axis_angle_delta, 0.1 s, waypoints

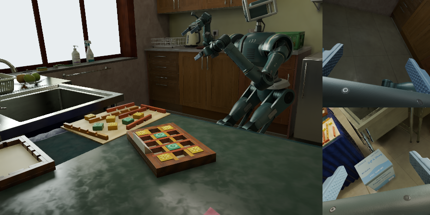R 401 -317 352, 84 16 -51, 12 -99 -11, 110. L 474 71 223, 4 -91 -42, -97 -13 19, 110. Base. Camera 1240 1454 391, -31 -90 -30, -94 34 -4

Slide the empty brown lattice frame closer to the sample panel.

right position: 0.0 -0.1 0.0; rotation: 0.38 0.91 -0.17 0.1
left position: 0.0 -0.1 0.0
base: 1.8 3.4 -4.1
